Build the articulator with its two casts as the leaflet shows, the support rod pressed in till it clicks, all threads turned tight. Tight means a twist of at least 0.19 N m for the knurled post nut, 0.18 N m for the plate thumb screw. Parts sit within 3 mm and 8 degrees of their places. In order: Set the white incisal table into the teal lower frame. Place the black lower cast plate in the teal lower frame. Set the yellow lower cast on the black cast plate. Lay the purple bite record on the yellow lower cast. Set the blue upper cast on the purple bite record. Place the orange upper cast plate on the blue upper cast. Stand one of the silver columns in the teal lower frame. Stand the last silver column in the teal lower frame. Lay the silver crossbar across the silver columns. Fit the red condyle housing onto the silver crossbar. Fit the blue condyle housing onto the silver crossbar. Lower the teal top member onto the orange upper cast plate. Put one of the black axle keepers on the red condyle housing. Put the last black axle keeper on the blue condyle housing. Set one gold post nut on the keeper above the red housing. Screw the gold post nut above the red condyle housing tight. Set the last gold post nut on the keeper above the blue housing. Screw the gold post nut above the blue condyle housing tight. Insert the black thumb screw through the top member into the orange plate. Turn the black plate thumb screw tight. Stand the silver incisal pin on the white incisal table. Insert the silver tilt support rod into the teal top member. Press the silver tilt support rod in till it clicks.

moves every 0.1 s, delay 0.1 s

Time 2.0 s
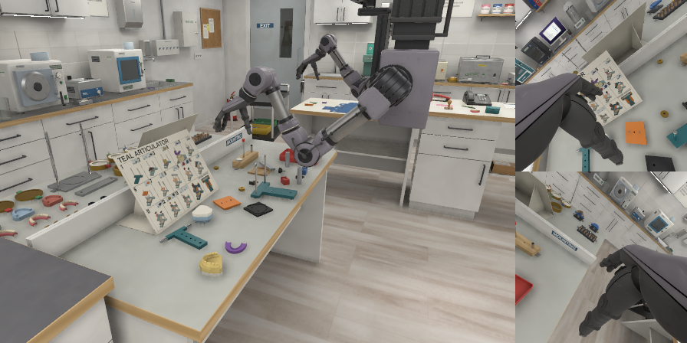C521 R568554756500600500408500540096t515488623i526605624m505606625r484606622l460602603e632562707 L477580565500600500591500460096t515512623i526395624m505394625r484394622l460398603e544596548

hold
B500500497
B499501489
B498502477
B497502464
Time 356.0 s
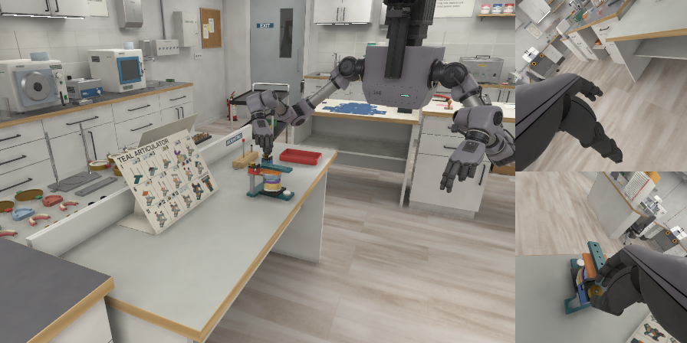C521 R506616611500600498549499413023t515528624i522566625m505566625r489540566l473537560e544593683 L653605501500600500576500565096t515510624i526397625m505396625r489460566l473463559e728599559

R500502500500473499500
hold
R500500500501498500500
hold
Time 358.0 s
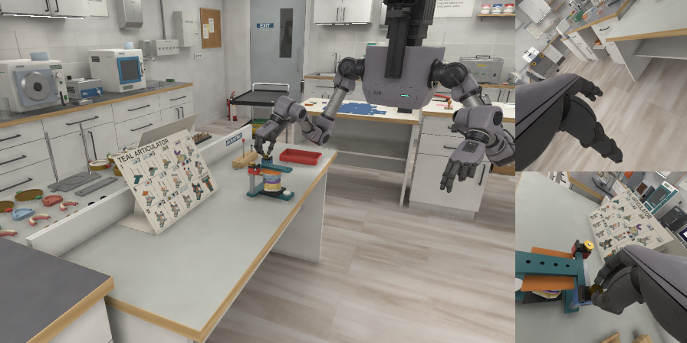C521 R506617610499600498404499471014t515532623i522561624m505562625r488541561l473539555e579615662 L653605501500600500576500565096t515510624i526397625m505396625r489460566l473463559e728599559

R501502499502556500500t501507499i500498500r500500499
R501502499501552500500t501508498m500497499r500501498l500501499
R500502500501544500500t501508498i500497499l500501498
R500502500501528500500t501507498m500495498r500501498
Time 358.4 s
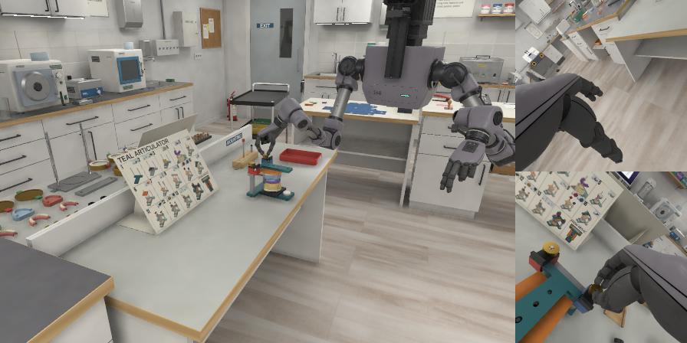C521 R506617610499600500411499546010t515536623i522560624m505562625r488542559l473539554e581610643 L653605501500600500576500565096t515510624i526397625m505396625r489460566l473463559e728599559

Rt502508498i500497499r500501498l500500498
R501502500501502500500r500501498l500501498
hold
Rr500500499
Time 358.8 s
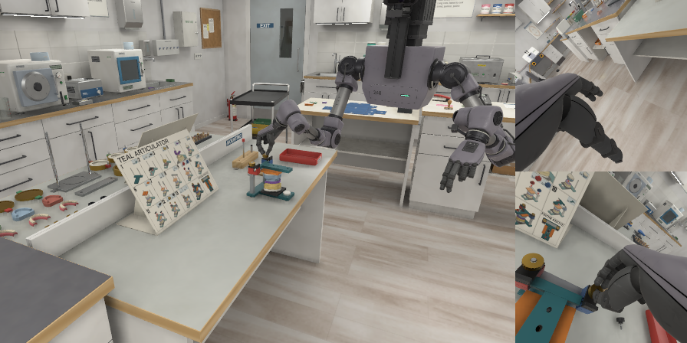C521 R506617610498600501420498559009t514536623i522559624m505561625r488543557l472540551e581609641 L653605501500600500576500565096t515510624i526397625m505396625r489460566l473463559e728599559

Rr500500499
R500498500t501504499i500501500m500497499r500499501l500499502
R500495500500497500500t501497501i500504501m500501500r500498506l501498505
R500494500500482500500t500492501i501507501m500504500r500499507
R500497500500466500500t500491501r500499506l500499505
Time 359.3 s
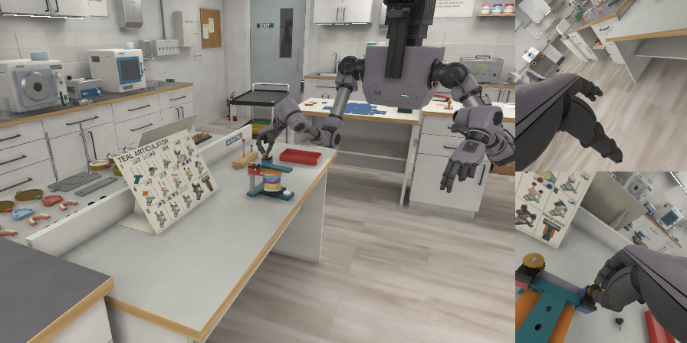C521 R506615610499600501411498545016t515532624i522564625m505563625r489541562l473538556e581610642 L653605501500600500576500565096t515510624i526397625m505396625r489460566l473463559e728599559

R501500501500454500500m500504501r500499505l500499504
R501500500500447500500
R501500500500445500500
R501500500499444500500l500500501
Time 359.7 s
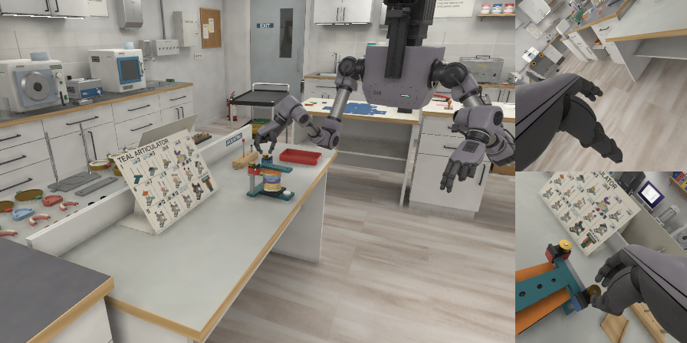C521 R506615610498600500402499481023t515528624i522566625m505566626r489540566l473537559e579615660 L653605501500600500576500565096t515510624i526397625m505396625r489460566l473463559e728599559

R501499501499445500500
R501499501500445500500
R501500501500444499500
R501500501499445498500
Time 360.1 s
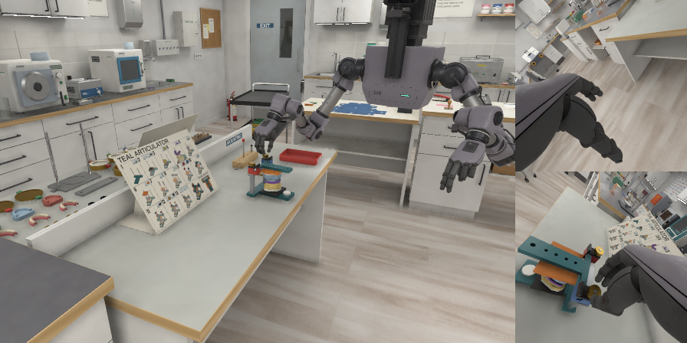C521 R507615610498600500446499416023t515528624i522566625m505566626r489540566l473538560e562607688 L653605501500600500576500565096t515510624i526397625m505396625r489460566l473463559e728599559

R500500501499445498500
R499499501499445498500
R499499501499445499500
R498499501499446499500
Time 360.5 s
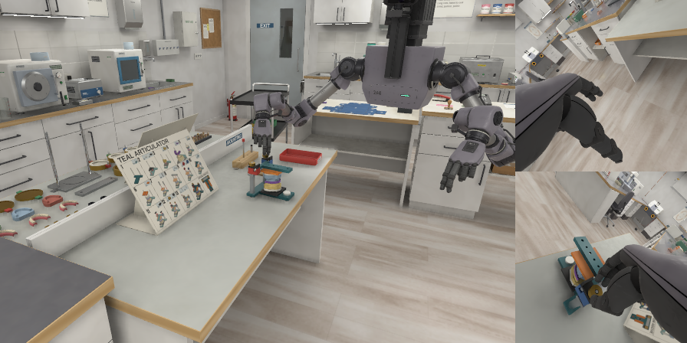C521 R507615611499600499522499403023t515528624i522566625m505566626r489540566l473538560e547594693 L653605501500600500576500565096t515510624i526397625m505396625r489460566l473463559e728599559

R499502500500449499500
R499503499500455499500
R500502500500472499500
R500500501501489499500
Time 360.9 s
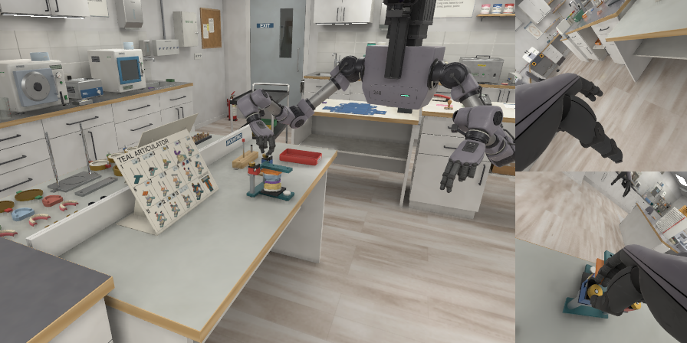C521 R506616610501600498574498433023t515528624i522566625m505566626r489540566l473538560e543593676 L653605501500600500576500565096t515510624i526397625m505396625r489460566l473463559e728599559

hold
hold
R500503500m500498500
R500505500500504500500t500504501i500496501m500494500
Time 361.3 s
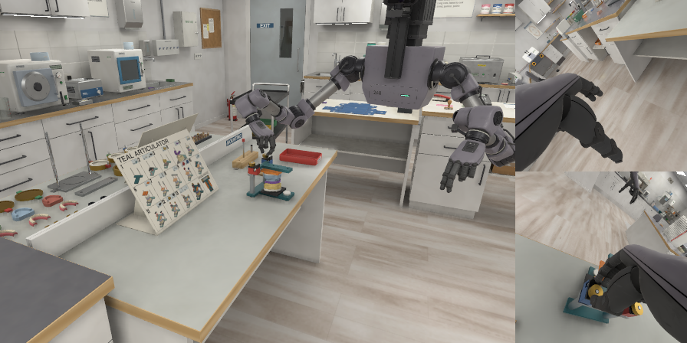C521 R507617611501600499575498434023t515528624i522566625m505566626r489540566l473538560e543593674 L653605501500600500576500565096t515510624i526397625m505396625r489460566l473463559e728599559

R500504500500519500500
R500501500500535500500t500499500i500495500
R501502500500547500500t500504499i500499499m500498499
R501502500500554500500t501508498i500498499m500495498r500500498l500500498
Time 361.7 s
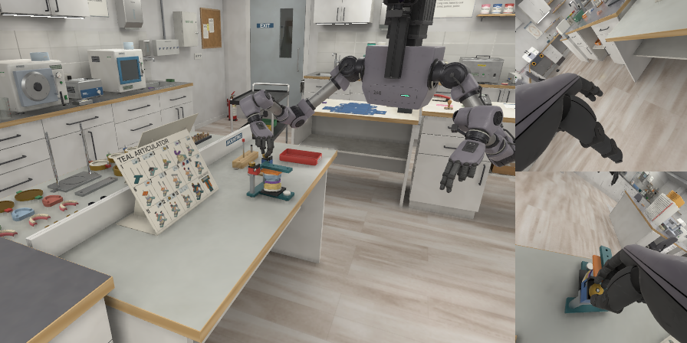C521 R506617611501600499540499408019t514528625i522562626m505563626r489540566l473538560e546594688 L653605501500600500576500565096t515510624i526397625m505396625r489460566l473463559e728599559

R501501500500555500500r500500497
R501501500499556500500m500495498l500500497
R501501499499555501500t501506498i500498499r500500497
R500501499499556501500l500500498
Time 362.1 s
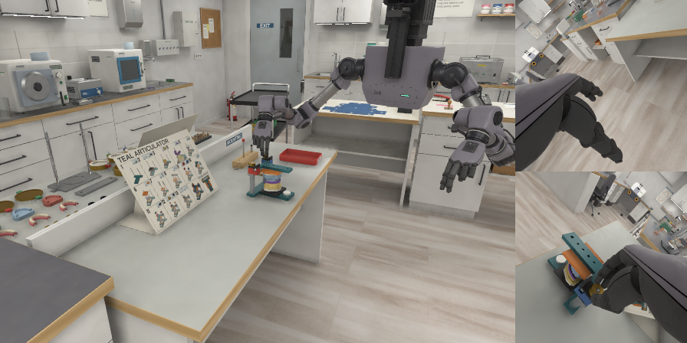C521 R506617610500600499463499407017t515530624i522563625m505563626r489540563l473538557e557603694 L653605501500600500576500565096t515510624i526397625m505396625r489460566l473463559e728599559

R500501500500556500500r500501498l500501498
R500501500500557500500
R500501500501556500500
R500501500501556500500
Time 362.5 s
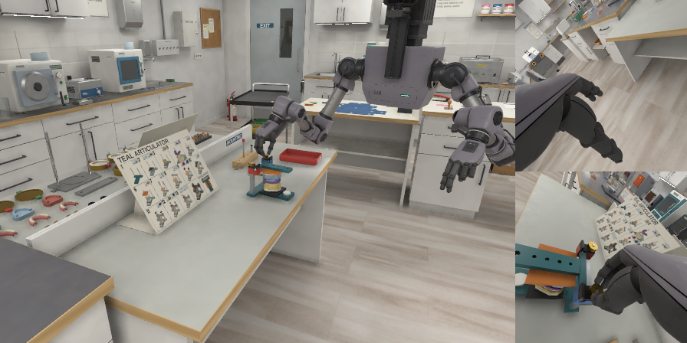C521 R506617610499600498404499472015t515532623i522562625m505562625r489541561l473539555e576615669 L653605501500600500576500565096t515510624i526397625m505396625r489460566l473463559e728599559

R500501500501557500500
R501502500502555500500
R501502500502551500500t501505499i500498500r500500499
R501502500501545500500
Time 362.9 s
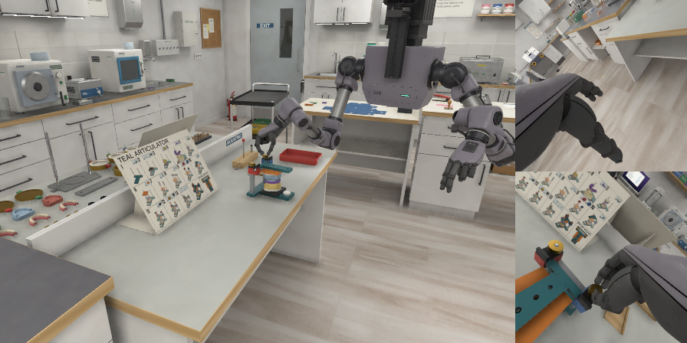C521 R506617610499600500411499545011t515534623i522561624m505561625r488541561l473539555e582612646 L653605501500600500576500565096t515510624i526397625m505396625r489460566l473463559e728599559

R500502500501528500500t501506498i500497499m500495498r500501498l500501498
R500502499501511500500t501506498r500501498
Rt502507498i500497499m500495498r500501498
Rt502508498r500501498l500501498
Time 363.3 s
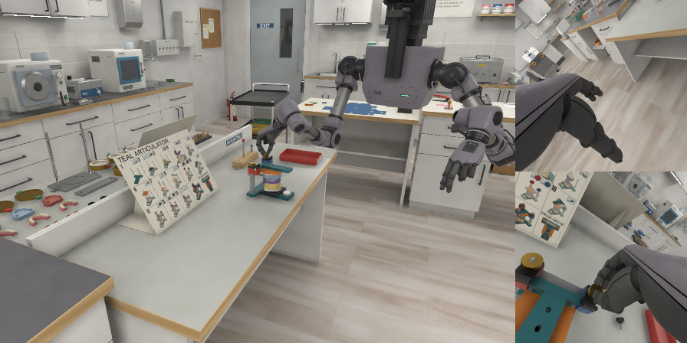C521 R506617610499600501420498559009t514535622i521558624m505560625r488542558l472540553e580609641 L653605501500600500576500565096t515510624i526397625m505396625r489460566l473463559e728599559

hold
R501498500t502504499i500501500m500497498r500499501l500499501
R501495500500497500500t501497501i500505501m500502500r500499505l501498505
R500494499500482500500t500492501i501507501m500505500l500499506
R500497499500465500500t500491502m500506501r500499506l500499505
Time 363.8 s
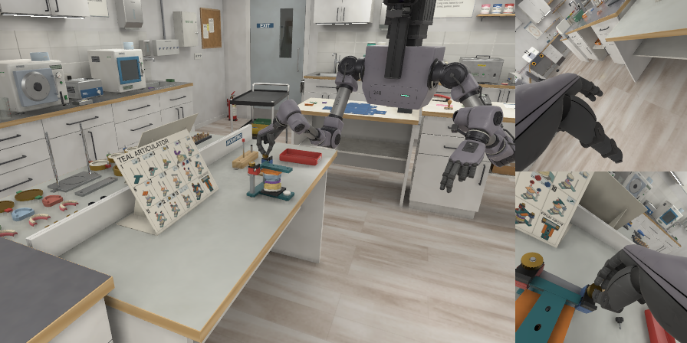C521 R506615610499600501414499551013t515534623i522563625m505562625r488542561l473538556e581610642 L653605501500600500576500565096t515510624i526397625m505396625r489460566l473463559e728599559

R501500501500453500500r500499504l500499504
R501500501500447500500r500499503l500499502
R500499501500444500500
R500499500499444500500
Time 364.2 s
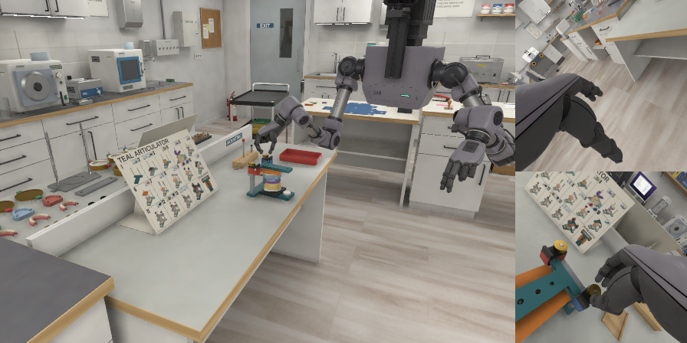C521 R506615610499600500400499491023t515527624i522566625m505566625r489541565l473537559e579615660 L653605501500600500576500565096t515510624i526397625m505396625r489460566l473463559e728599558

R501500500499445500500
R501500501499445500500
R501500501500443499500
R501499501500443499500
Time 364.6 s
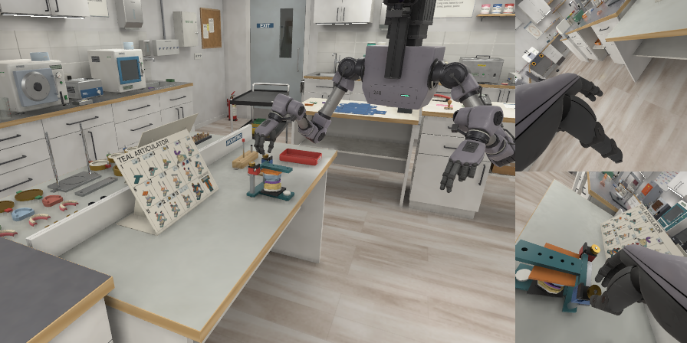C521 R506616610498600500446499416023t515527624i522566625m505566625r489540566l473537559e561607689 L653605501500600500576500565096t515510624i526397625m505396625r489460566l473463559e728599558

R501500501499446498500
R500500502499446498500
R498499502499445499500
R498499500499445499500
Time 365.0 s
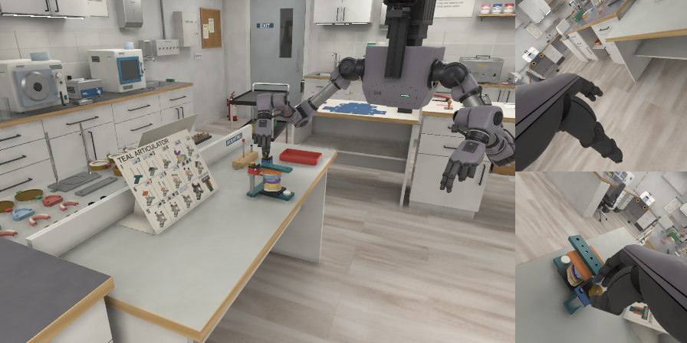C521 R507616611499600500513500401023t515527624i522566625m505566625r489540566l473537559e547594693 L653605501500600500576500565096t515510624i526397625m505396625r489460566l473463559e728599559

R499501500500449499500
R500503500500456499500
R500503500500472499500
R500501500501490499500
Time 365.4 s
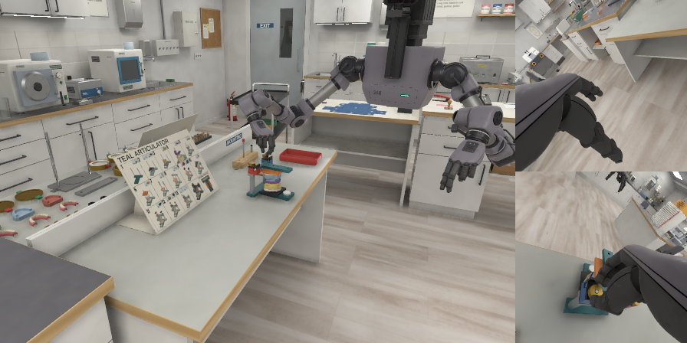C521 R507616611501600498574498433023t515527624i522566625m505566625r489540566l473537559e544593676 L653605501500600500576500565096t515510624i526397625m505396625r489460566l473463559e728599559

hold
hold
R500502500t500503500m500498500
R500504500500504500500t500506500i500496500m500495500
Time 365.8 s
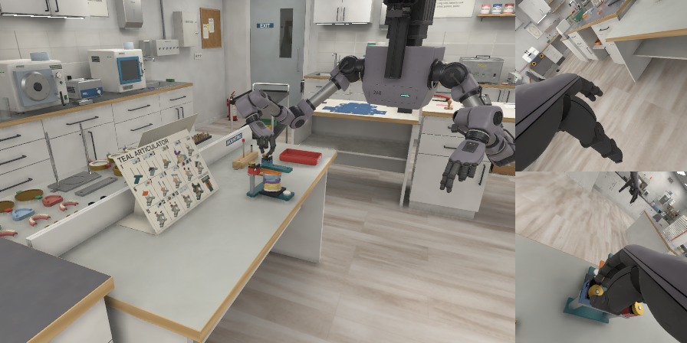C521 R507616611501600499575499434023t515527624i522566625m505566625r489540566l473537559e544593675 L653605501500600500576500565096t515510624i526397625m505396625r489460566l473463559e728599559

R500504500500518500500
R500502500500535500500t499500500
R501502500500547500500t500503499i500501500
R502502500500553500500t501508498i500499500m500496498r500500499l500500499
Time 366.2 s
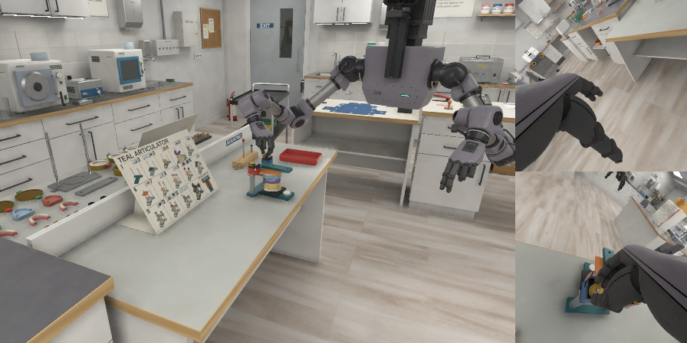C521 R506617611500600499549499413018t514530625i522562625m505563626r489540566l473537559e546594688 L653605501500600500576500565096t515510624i526397625m505396625r489460566l473463559e728599559

R501502500499555500500t502509498r500500497l500500498
R501501499499557500500t502507498l500500497
R501501499499556500500i500498499m500495498r500500497
R501501499499556501500l500501498
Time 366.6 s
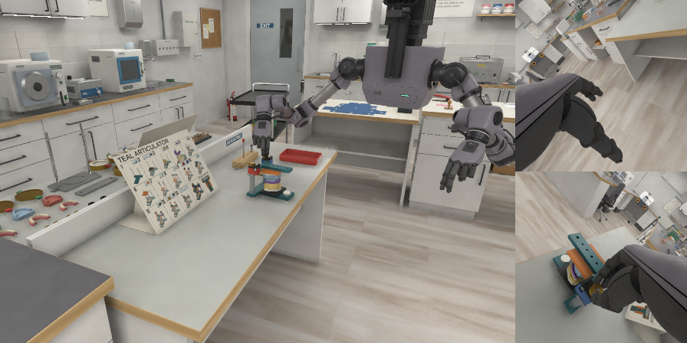C521 R506617610500600499463499407014t516533624i522562625m505562625r489540563l473537557e557602694 L653605501500600500576500565096t515510624i526397625m505396625r489460566l473463559e728599559

R500502500500556501500t500505499m500496499r500501498
R500502500500556500500
R501502500500557500500t500506499i500499500m500496499r500501498l500501498
R501503500501557500500t501507498m500495498
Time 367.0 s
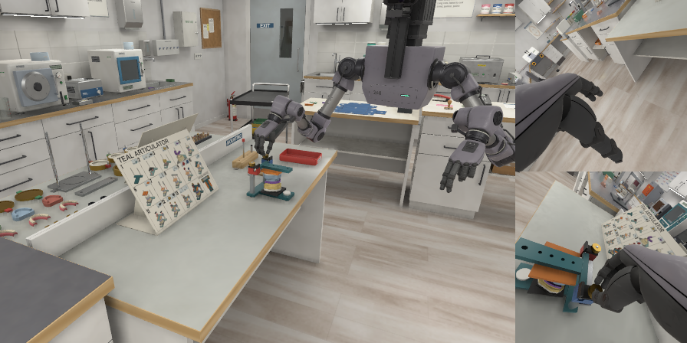C521 R506617611499600498412498453010t515535623i522561624m505561625r488541561l473538556e576615669 L653605501500600500576500565096t515510624i526397625m505396625r489460566l473463559e728599559

R501503499501556500500t501507498i500498499r500500498l500501498
R500503498501556500500t502507497i500498499m500495498r500500498l500500498
R500503498501551500500t502509497i500497499r500501498
R500502499501544500500r500501498l500501498
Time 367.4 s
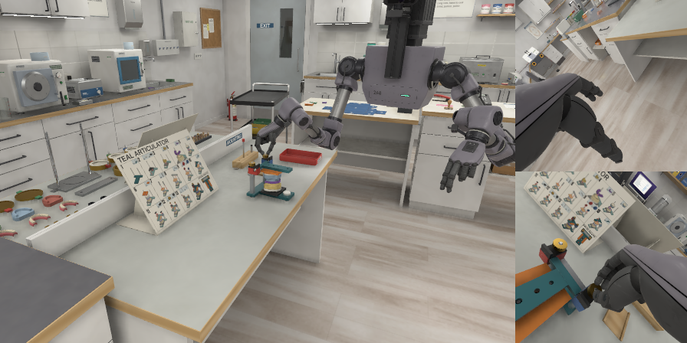C521 R506617611499600500405499530008t514536623i522559624m505560625r488542558l472539553e582612646 L653605501500600500576500565096t515510624i526397625m505396625r489460566l473463559e728599559

R500502499500528500500r500501498
hold
hold
hold
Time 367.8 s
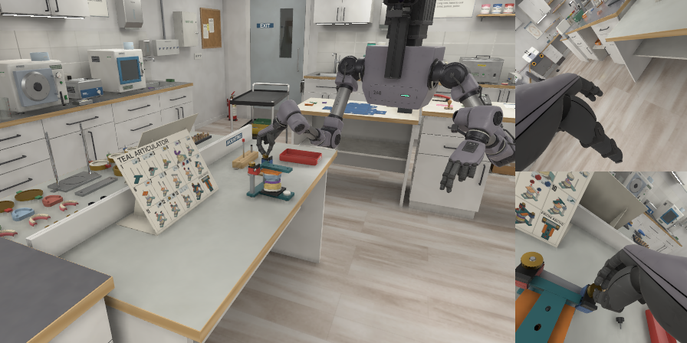C521 R506617611499600501419499559008t514536623i522559624m505560625r488543556l472540551e581609642 L653605501500600500576500565096t515510624i526397625m505396625r489460566l473463559e728599559

R500498499
R500494499500497500500t502505498i500500501m500497498r500499502l500499501
R499494499500482500500t501497501i500504501m500502500r500498506l500499504
R499496499500466500500t500490502i501507501m500505500r500499507l501497506
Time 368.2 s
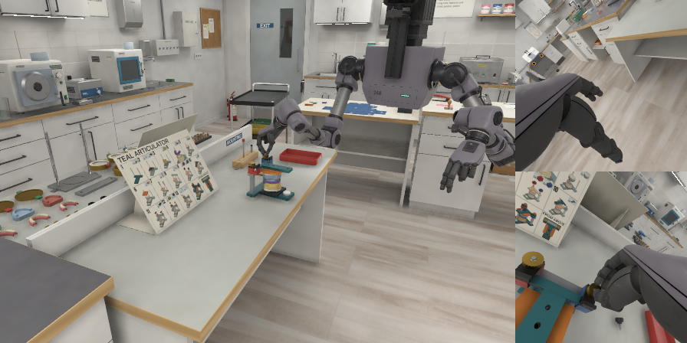C521 R506615610499600501411499545007t515538622i522561625m505560624r488541560l473539554e581610642 L653605501500600500576501565096t515510624i526397625m505396625r489460566l473463559e728599559

R501500501500453500500t500488503m500508502r500499506l500498507
R502500501500447501500r500499505
R501499501500445501500
R500499500499444500500
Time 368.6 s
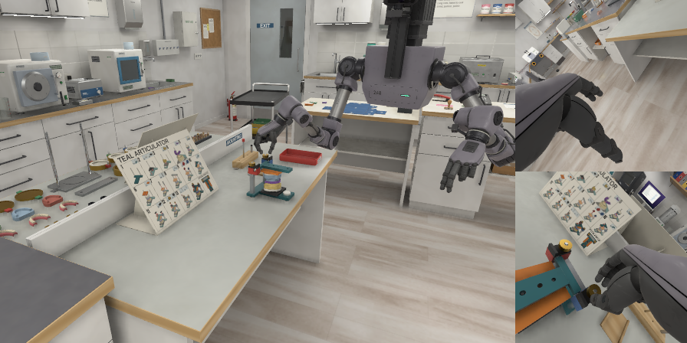C521 R506616610498600500402498481023t515528625i522566625m505566625r489540566l473538559e580615660 L653605501500600500576500565096t515510624i526397625m505396625r489460566l473463559e728599559

R500499500499444500500
R501500501500444500500
R502500501500444499500
R501500501499445498500
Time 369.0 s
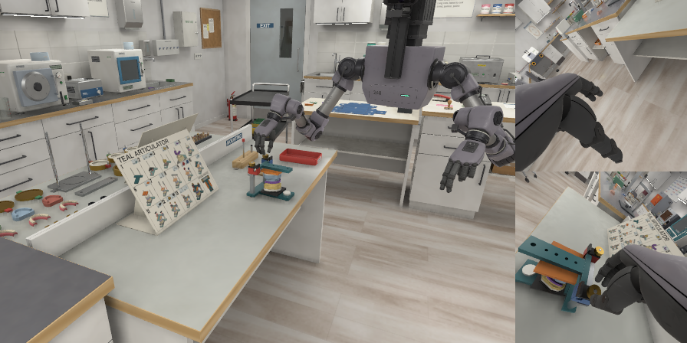C521 R507615610498600500446499416023t515528625i522566625m505566625r489540566l473538560e562607689 L653605501500600500576500565096t515510624i526397625m505396625r489460566l473463559e728599559

R500500502499445498500
R499500501499445498500
R499499501499444499500
R498499501499445499500
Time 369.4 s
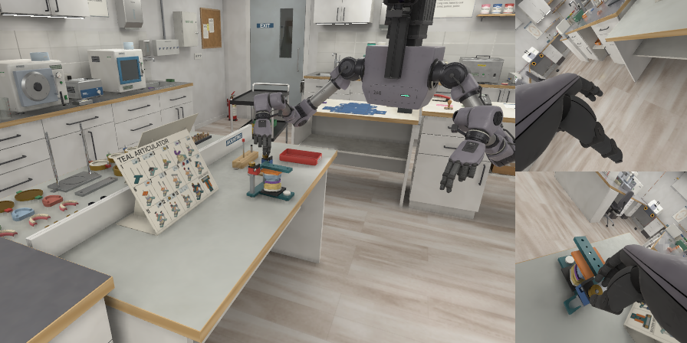C521 R507616611500600499522499402023t515528625i522566625m505566625r489540566l473538560e547594693 L653605501500600500576500565096t515510624i526397625m505396625r489460566l473463559e728599559

R499501501500448499500
R500503499500455499500
R500503499500473499500
R500501500501489499500
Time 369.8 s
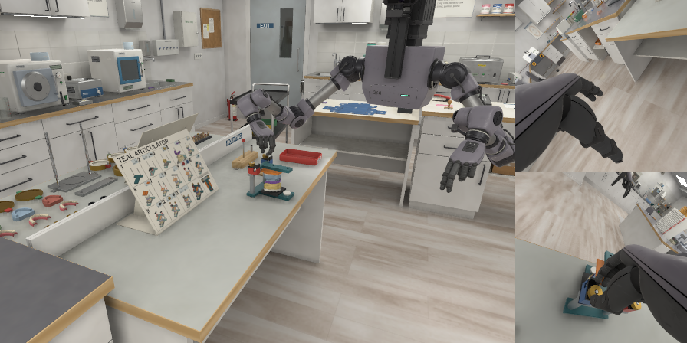C521 R507616611501600498575498434023t515528625i522566625m505566625r489540566l473538560e544593676 L653605501500600500576500565096t515510624i526397625m505396625r489460566l473463559e728599559

hold
hold
R499502500500501500500t500503500m500498500
R499504500500504500500t500505500i500496501m500495500
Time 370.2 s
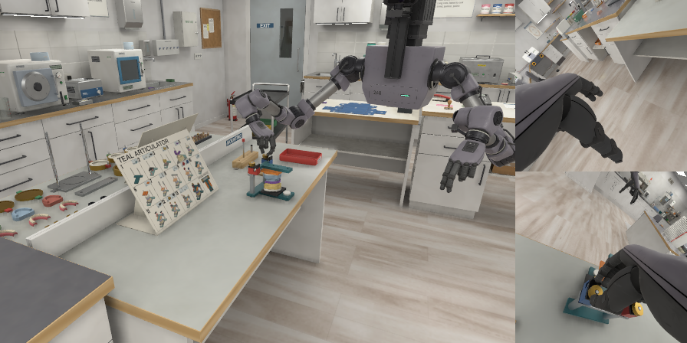C521 R507617611501600499575498434023t515528625i522566625m505566625r489540566l473538560e544593674 L653605501500600500576500565096t515510624i526397625m505396625r489460566l473463559e728599559

R500504501500519500500m500495500
R501502501500535500500t500501500i500495500m500496500
R502502500500547500500t500504499i500499499m500499499
R501502499500554500500t501508498i500498499m500496498r500500498l500500498
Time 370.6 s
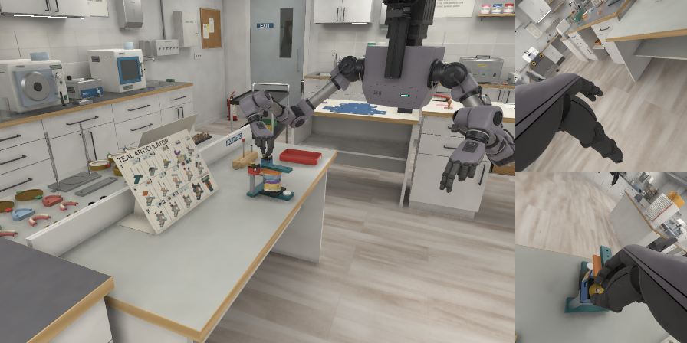C521 R506617611500600499540499408017t515530625i522562626m505563626r489540566l473538560e546594688 L653605501500600500576500565096t515510624i526397625m505396625r489460566l473463559e728599559

R501502500499555500500r500500497
R501501499499556500500t501509498m500495499l500500497
R501501499499556500500i500497499r500500497
R500501499499556500500t501507498m500495498r500501498l500501498
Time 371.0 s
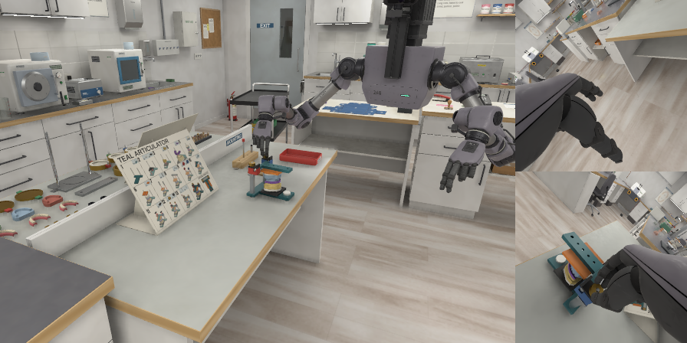C521 R506617610500600499463499407013t515534624i522562625m505562625r489540563l473538557e557602695 L653605501500600500576500565096t515510624i526397625m505396625r489460566l473463559e728599559

R500502500500556500500
R501503500500557500500t501506499i500498500r500501498l500501498
R501503499501557500500t501507498m500495498
R501503499501556500500t501508498i500498500r500501498l500500498
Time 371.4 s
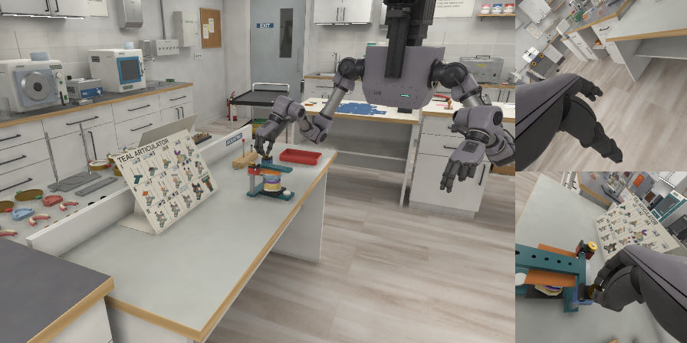C521 R506617611499600499404499472008t514537623i521559624m505560624r488541560l473539554e576615669 L653605501500600500576500565096t515510624i526397625m505396625r489460566l473463559e728599559

R501503499501557500500t502508497i500498499m500495498r500501498l500501498
R501503499501555500500t502509497r500501497
R500503499501551500500t502507498m500496499l500501498
R500502499501545500500i500499500r500501498
